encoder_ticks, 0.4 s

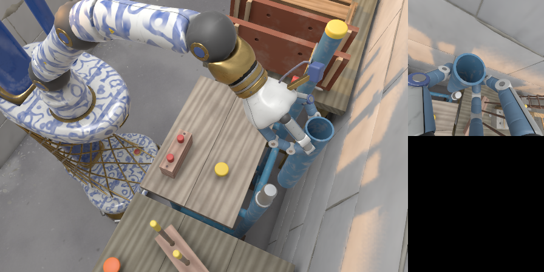R joints -6 34 -14 42 4 51 96, 781 -28 1378, 80 -11 -59, -14 -99 -1, 27, tips 0 -52 146, 4 4 145, -5 4 145. Torso joints 588. Base. Camera 714 -296 1869, -19 38 -90, 90 43 -1
1978,2434,1884,2523,2092,2632,3137,27,0,-52,146,4,4,145,-5,4,145,588,0,0,2048

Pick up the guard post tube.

2015,2371,1901,2634,2117,2580,3079,37,0,-20,139,-26,-14,116,26,-15,116,588,0,0,2048
